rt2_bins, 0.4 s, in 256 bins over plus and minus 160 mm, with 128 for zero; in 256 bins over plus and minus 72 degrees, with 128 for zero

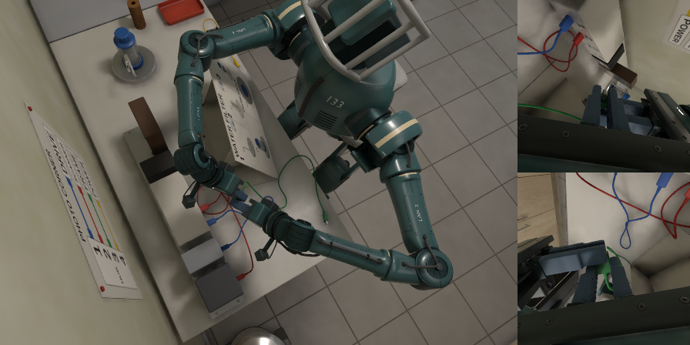R 435 108 213, -36 41 -84, 35 -77 -53, 20. L 453 124 208, 31 -79 -53, 37 -42 83, 10. Base. Camera 595 326 1134, -24 -25 -94, -83 55 7

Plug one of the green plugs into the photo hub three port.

0 128 128 128 128 128 128 255 128 128 128 128 128 128 208 128 128 128
